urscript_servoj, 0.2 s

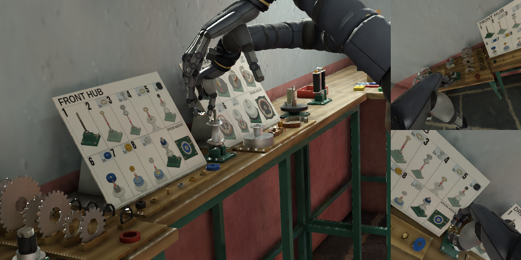R joints 94 52 -90 106 -123 85 -102, 588 -261 1009, 1 0 -100, 92 -39 0, 20, tips 15 28 124, 23 63 125, 6 62 125, -10 42 56, -22 41 51. L joints 99 73 -58 113 85 -98 37, 465 353 1190, 0 0 -100, -100 0 0, 96, tips 15 12 123, 21 -106 124, 4 -106 125, -13 -107 122, -28 -104 102. Torso joints 670. Base. Camera 362 1483 1353, 14 -97 -22, -99 -13 -7
servoj([1.6447, 0.9109, -1.5623, 1.8554, -2.1431, 1.4777, -1.7752]) # right
rq_move(202) # right
set_thumb([0.015, 0.028, 0.124]) # right
set_index([0.023, 0.063, 0.125]) # right
set_middle([0.006, 0.062, 0.125]) # right
set_ring([-0.010, 0.042, 0.056]) # right
set_little([-0.022, 0.041, 0.051]) # right
servoj([1.7267, 1.2800, -1.0094, 1.9670, 1.4804, -1.7042, 0.6434]) # left
rq_move(0) # left
set_thumb([0.015, 0.012, 0.123]) # left
set_index([0.021, -0.106, 0.124]) # left
set_middle([0.004, -0.106, 0.125]) # left
set_ring([-0.013, -0.107, 0.122]) # left
set_little([-0.028, -0.104, 0.102]) # left
set_torso([0.670])
set_base([0.000, 0.000, 0.0000])

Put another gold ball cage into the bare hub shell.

servoj([1.6575, 1.0383, -1.5444, 1.8825, -2.1136, 1.4481, -1.8745]) # right
rq_move(241) # right
set_thumb([0.015, 0.037, 0.122]) # right
set_index([0.023, 0.057, 0.124]) # right
set_middle([0.006, 0.058, 0.124]) # right
set_ring([-0.011, 0.042, 0.057]) # right
set_little([-0.022, 0.042, 0.051]) # right
servoj([1.7270, 1.2791, -1.0096, 1.9671, 1.4793, -1.7048, 0.6436]) # left
set_base([0.000, 0.000, -0.0003])
